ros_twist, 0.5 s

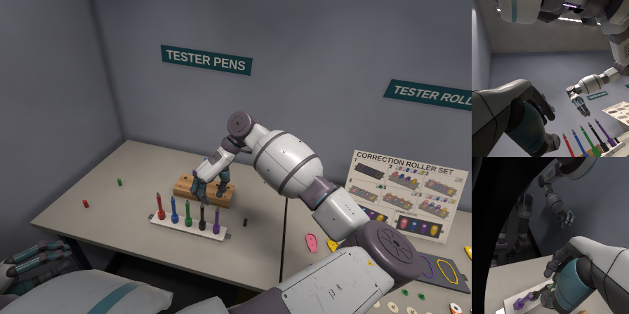R 575 -154 1042, 2 -2 -100, -67 74 -3, 27, tips 21 33 153, 34 80 155, 9 82 155. L 293 177 966, 78 -57 -26, -22 15 -96, 30, tips 22 -33 154, 30 -83 155, 6 -84 154. Base. Camera 74 -304 1598, 79 13 -60, 23 -97 8

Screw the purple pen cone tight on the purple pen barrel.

right_twist: {linear: {x: 0.000, y: -0.019, z: -0.011}, angular: {x: -0.01, y: -0.08, z: 1.79}}
right_gripper: {position: 0.025}
right_thumb: {thumb_x: 0.000, thumb_y: 0.000, thumb_z: 0.001}
right_index: {index_x: 0.000, index_y: 0.003, index_z: 0.000}
right_middle: {middle_x: 0.000, middle_y: -0.002, middle_z: -0.001}
left_twist: {linear: {x: 0.000, y: 0.000, z: 0.000}, angular: {x: 0.00, y: 0.00, z: 0.00}}
left_gripper: {position: 0.030}
left_thumb: {thumb_x: 0.000, thumb_y: 0.000, thumb_z: 0.000}
left_index: {index_x: 0.000, index_y: 0.000, index_z: 0.000}
left_middle: {middle_x: 0.000, middle_y: 0.000, middle_z: 0.000}
cmd_vel: {linear: {x: 0.000, y: 0.000}, angular: {z: 0.000}}
